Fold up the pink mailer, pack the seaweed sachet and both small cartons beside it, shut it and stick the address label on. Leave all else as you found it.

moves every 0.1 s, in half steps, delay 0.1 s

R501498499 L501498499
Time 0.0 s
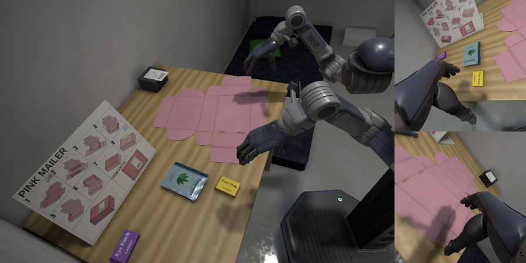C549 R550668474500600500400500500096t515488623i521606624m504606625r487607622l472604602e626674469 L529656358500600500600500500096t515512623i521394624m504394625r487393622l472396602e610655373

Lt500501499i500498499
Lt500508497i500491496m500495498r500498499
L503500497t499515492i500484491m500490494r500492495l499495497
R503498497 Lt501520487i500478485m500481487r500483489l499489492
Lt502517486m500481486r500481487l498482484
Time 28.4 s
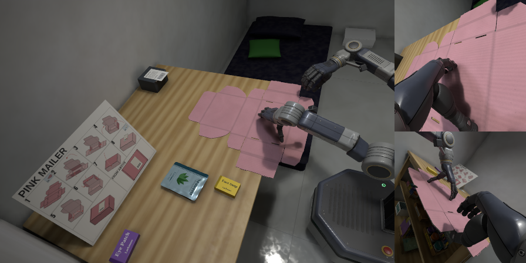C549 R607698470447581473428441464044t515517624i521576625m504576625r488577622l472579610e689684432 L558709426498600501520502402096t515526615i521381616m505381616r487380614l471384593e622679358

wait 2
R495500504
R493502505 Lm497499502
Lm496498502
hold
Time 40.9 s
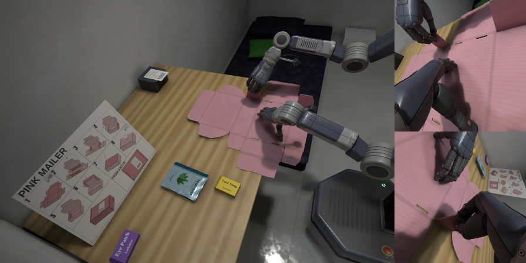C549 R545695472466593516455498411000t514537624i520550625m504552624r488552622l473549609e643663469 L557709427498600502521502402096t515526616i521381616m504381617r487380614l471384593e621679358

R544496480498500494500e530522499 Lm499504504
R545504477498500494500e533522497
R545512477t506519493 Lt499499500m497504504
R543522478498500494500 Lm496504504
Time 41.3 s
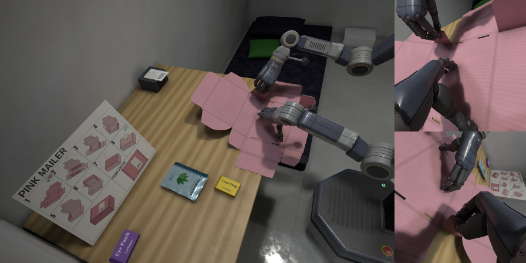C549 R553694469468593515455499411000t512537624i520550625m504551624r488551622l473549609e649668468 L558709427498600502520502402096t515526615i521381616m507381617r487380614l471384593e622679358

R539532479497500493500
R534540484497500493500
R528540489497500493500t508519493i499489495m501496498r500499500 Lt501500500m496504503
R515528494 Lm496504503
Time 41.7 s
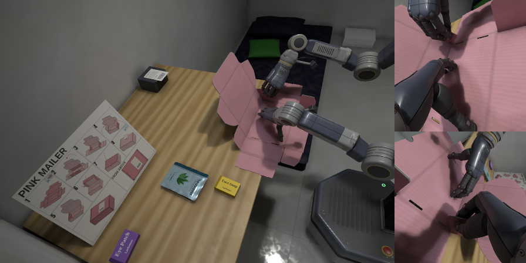C549 R562698464470594514455499411000t513538624i520552625m504551624r488550621l472549609e655673465 L558709426498600502520502402096t514525615i521381616m506381618r487380614l471384593e621679358

hold
Lm496504503
Lm495504503
R504516498498500494500t507525489i500483492m500494497r500498499 L504516494t501505498i500496497m495499500r500496497l500497497
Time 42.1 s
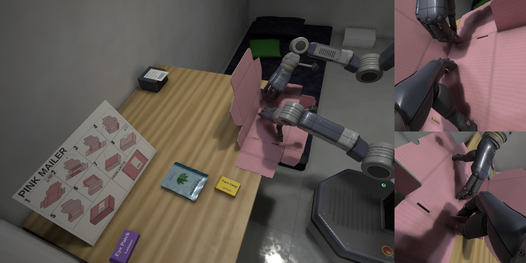C549 R563700464471595514455499411000t514539624i519552625m504551624r488550621l473549609e657674464 L558709426498600502519502402096t514525615i521381616m505381618r487380614l471384593e621679358

R507530497495500489500t508535481i500477488m500491495r500497499l500499500 L504476494t501506497m495498499
R508540499495502487500 L501444493492492497500t501506496m496498498
R508540499495502487500i497476488m501490496 L502438488501480502500t500501499m501498498
R508540499495502487500t504534481i498477489m502492497r501496498l500499500 L508456482509472505500m502498498l500499499
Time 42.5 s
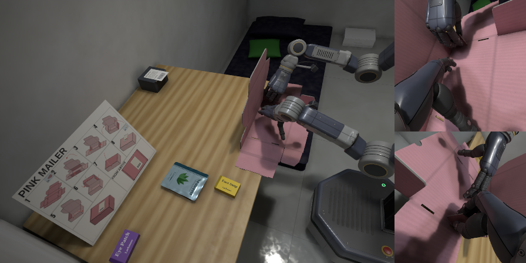C549 R564704463476596511454499411000t516540623i521553626m503550623r488549621l473548609e656674464 L558703426500600499521499402096t515531612i522378614m501379617r487376611l471381591e620678359

R506550500494500485500 L508468482511470506500m503498499
R506556500494500485500 L506472482511470506500m502499499
R506554500 L505472485511468506500
L505472485511468506500
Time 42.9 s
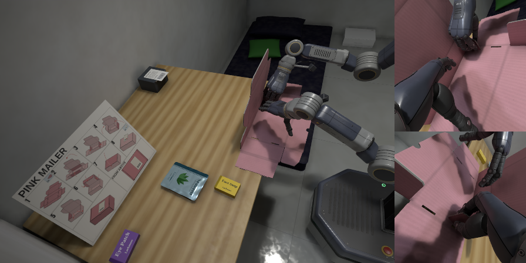C549 R564705463480598508454498411000t516541623i521553626m505551624r488548621l473548609e654672465 L560694422494600507543508410096t515530613i521377613m503377615r487376611l471380590e627681355

L504472483511470506500
L504472483511470506500
L504472483511470506500
L504476488511474506500
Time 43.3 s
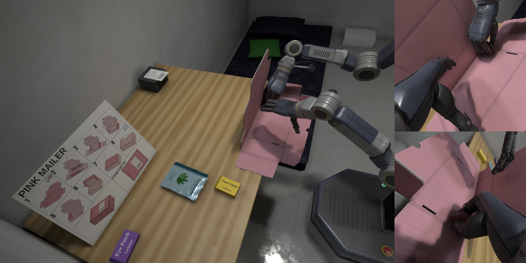C549 R564705463481598507453498412000t516541623i521553626m505551624r488548621l473547609e654672465 L561687418487598514562519424096t515530613i521377613m504377614r487376611l471380590e634683351

L500488496
hold
hold
hold
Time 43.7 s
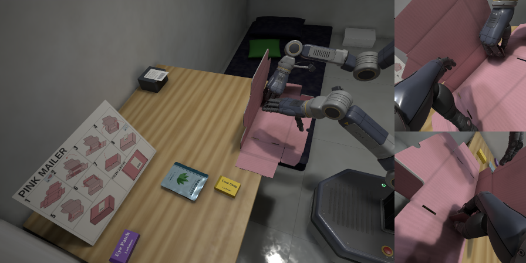C549 R564705463481598507453498412000t516541623i521553626m505551624r488548621l473547609e654672465 L562684416482597517570525433096t515530613i521377613m504377614r487376611l471380590e637684348

hold
L494504502
L493506505
hold
hold
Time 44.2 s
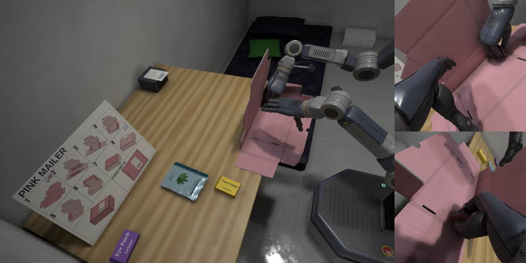C549 R564705463481598507453498412000t516541623i521553626m505551624r488548621l473547609e654672465 L561684416482597517570525433096t515530613i521377613m504377614r487376611l471380590e637684349

L496498506501498502500t500499500i500501501m500501501r500501501l500501501
L491476532508496508500t500493505i500510507m500510507r500510507l501509508
L487452557515494515500t500488507i500513508m500512508r500513508l501511510
L485442569517492519500t500490506i500513508m500513508r500513508l501511509
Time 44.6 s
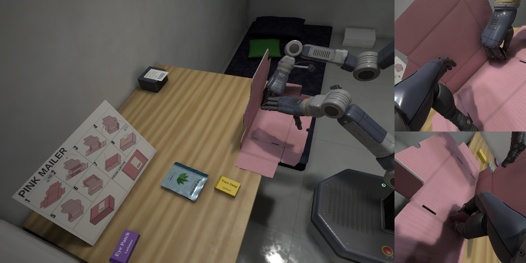C549 R564705463481598508453498412000t516541623i521553626m505551624r488548621l473547609e654672465 L561682419479596519570528435096t515529614i521379615m504379616r487378613l471383592e636684350

L483442570517494521500t500493503i500512506m500513505r500512505l500510507
L477448566516494517500t500496502i500511504m500512503r500511503l500511507
L470460558512496512500t500495503i500511503m500511502r500510501l500510506
L457478548508498508500t500494503i500509501m500513500r500513501l500508504
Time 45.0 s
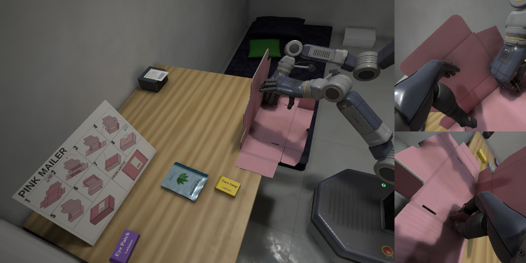C549 R564705463481598507453498412000t516541623i521553626m505551624r488548621l473547609e654672465 L557669435465589529568546443096t515517620i521396624m504396625r487395621l472397603e631682356

L445494540t500489503i500513500m500512500r500513500l501509504e473484539
L439502536t500487503i500511500m500511500r500512500l500511503
L440508533t500489501i500511500m500512500r500512500l500512502
L439514532t500487500i500512500m500511500r500505500l500508500
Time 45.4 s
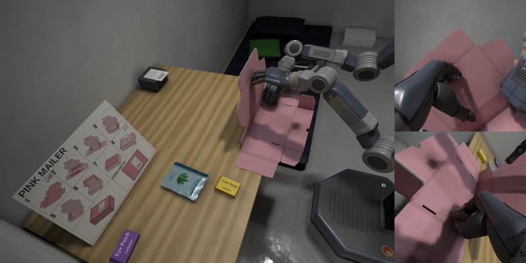C549 R564705463481598507453498412000t516541623i521553626m505551624r488548621l473547609e654672465 L546665444461587532567550445080t515506624i521411625m504412625r487412621l473410609e625678365

L446516522t500489500i500504500m500505500r500505500
L483508481498494496500t500489500i500505500m500503500r500503500l500502500
L523498434496490495500t500489500l500502500
L545494414495488493500i500507500m500503500
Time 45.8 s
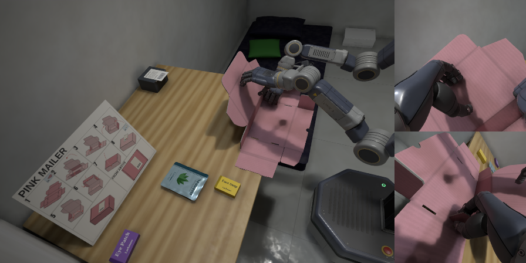C549 R564705463481598507454497411000t516541623i521553626m505551624r488548621l473547609e654672465 L537667446462587531568549446057t515492625i521420626m504421625r488421621l473418609e621675368

L544496413495488493500t501478497i499514498m500507499
L522504413494488492500t503466491i499519496m500510498
L499510409494488490500t500502500i500496500m500498500
L481516406494490490500m500494501
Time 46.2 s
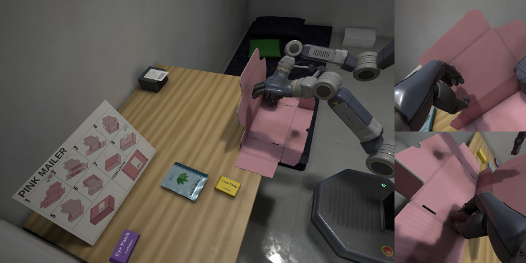C549 R564705463481598507453498412000t516541623i521553626m505551624r488548621l473547609e654672465 L546666427463590524575544451023t516469622i521434624m504429624r488422621l473420609e628680360

L472522407494490490500
L466528412494488492500
L462534418495488493500
L458548429498486496500i500499500
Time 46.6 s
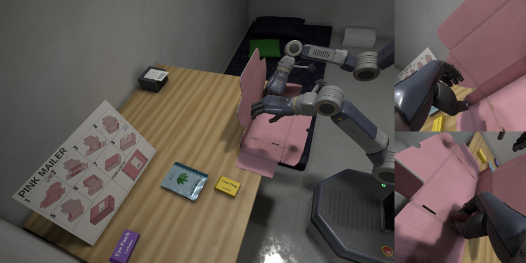C549 R564705463481598507453498412000t516541623i521553626m505551624r488548621l473547609e654672465 L541671406468593518582537456044t515483624i521424625m504423625r488422621l473420609e629682355

L452562437501484502500
L449568441500484504500
L452562446500486504500
L470538469501490502500
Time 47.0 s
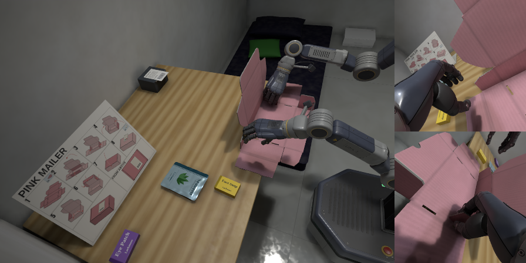C549 R564705463481598507453498412000t516541623i521553626m505551624r488548621l473547609e654672465 L531683390466593514586537466046t515484624i521423625m504423625r488422621l473420609e633683350

hold
R508546499
L499502503
L495506504
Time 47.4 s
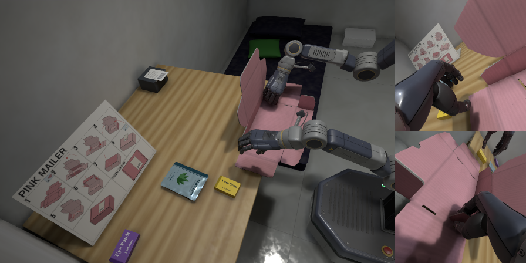C549 R564705463481598507453498412000t516541623i521553626m505551624r488548621l473547609e654672465 L527687386464593513587538470046t515484624i521423625m504423625r488422621l473420609e634683349

L477526518502498504500
L461546536503496507500
L463550548501496508500
L478540552501496508500
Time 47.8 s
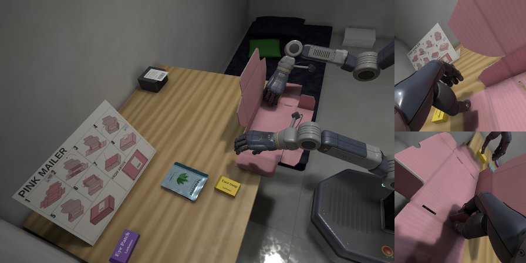C549 R564705463481598508453498412000t516541623i521553626m505551624r488548621l473547609e654672465 L523693390462591513587540471046t515484624i521423625m504423625r488422621l473420609e633683350

L509526557
L535512553
L555506527501500502500
L564506502
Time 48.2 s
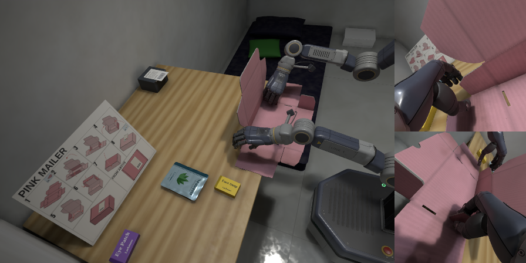C549 R564705463481598507453498412000t516541623i521553626m505551624r488548621l473547609e654672465 L523698400458590513586544473046t515484624i521423625m504423625r488422621l473420609e634683351

L564506502
L562506518500500500500
L555506538501500502500i500502500
L545506551
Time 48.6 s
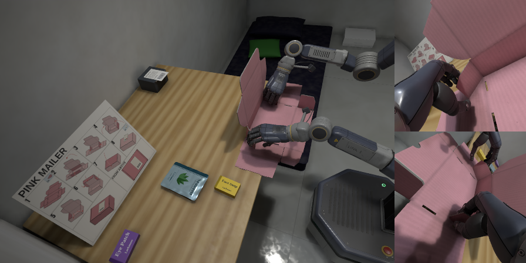C549 R564705463481598508453498412000t516541623i521553626m505551624r488548621l473547609e654672465 L539699403457589513585545474047t515484624i521421625m504422625r488422621l473420609e644685344

L526508563
L510508576500504500500i502504500
L495508587i505506500
R512546497499498492500 L485508584499508503500i506508500
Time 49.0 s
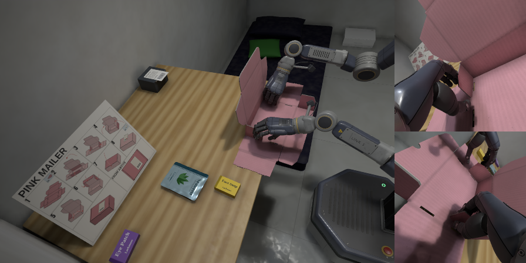C549 R563705463481598508453498412000t517541623i521554626m505549623r488546619l473547609e653672465 L543700412455589513585546477049t515484624i516418625m504422625r488422621l473420609e642685345

L494508565i507509500
L507504532i506510500
L518492482496502495500i503505500
L536478452497502493500i501502500
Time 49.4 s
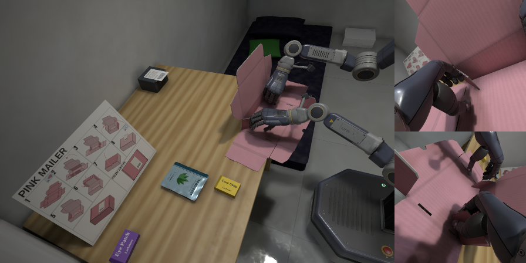C549 R564706464481598507453498412000t520540623i520553626m505545622r489545619l474547609e654672465 L542700424455588514584547474044t515484624i522426625m504422625r488422621l473420609e638684351

L536458442498510494500i501499500
L527444439499518498500i499496500
L521446441500524500500i498495500
L521456446501530502500
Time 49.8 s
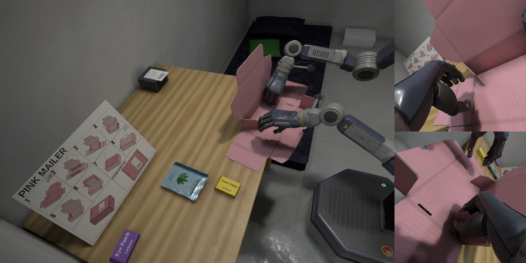C549 R564706464481598508453498412000t520540623i520553626m505545622r489545619l474547609e654672465 L549692412459590516584544468044t515484624i523427625m504422625r488422621l473420609e644685343

L519478451503534503500
L517498456504534505500
L515506457505534507500
L515506457507534506500
